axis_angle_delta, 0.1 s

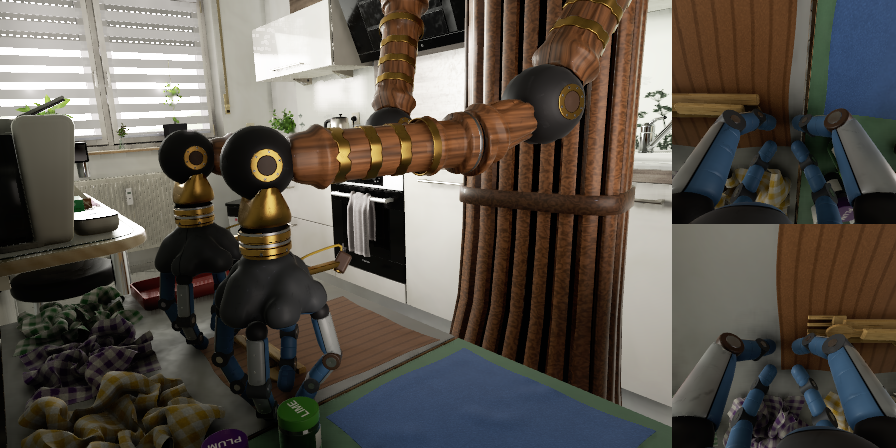R 671 -235 778, 0 0 -100, 82 58 0, 40, tips 0 -30 179, 29 0 178, 0 30 179, -29 0 179. L 712 -4 778, 0 0 -100, -58 81 0, 39, tips 0 30 179, 29 0 178, 0 -29 178, -29 0 179. Base. Camera 1019 409 1100, -70 -68 -22, -69 72 -5

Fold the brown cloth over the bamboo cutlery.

right position: 0.0 0.0 -0.3; rotation: -0.76 -0.64 0.16 0.2; gripper: 3.4; thumb: 0.0 0.3 -0.1; index: -0.3 0.0 -0.1; middle: 0.0 -0.4 -0.1; ring: 0.4 0.0 -0.1
left position: 0.0 0.0 -0.3; rotation: 1.00 0.02 0.09 0.2; gripper: 3.6; thumb: 0.0 -0.3 -0.1; index: -0.2 -0.1 0.0; middle: 0.0 0.2 0.0; ring: 0.3 0.0 -0.1
base: 0.0 0.0 0.0
